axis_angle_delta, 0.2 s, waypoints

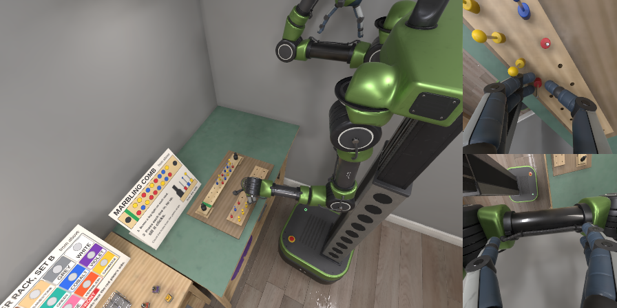R 260 -219 1526, 0 0 -100, 100 0 0, 126, tips 0 -75 146, 12 74 147, -12 74 147. L 403 274 844, 0 0 -100, 81 -59 0, 15, tips 0 16 145, 12 -15 147, -12 -15 146. Base. Camera 77 759 1898, 42 -50 -76, -83 -55 -9

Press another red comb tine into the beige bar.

right position: 0.0 0.0 0.0
left position: 0.0 0.0 0.0; gripper: 1.3; thumb: 0.0 -0.2 0.0; index: 0.0 0.2 0.0; middle: 0.0 0.2 0.0
base: 0.0 0.0 0.0
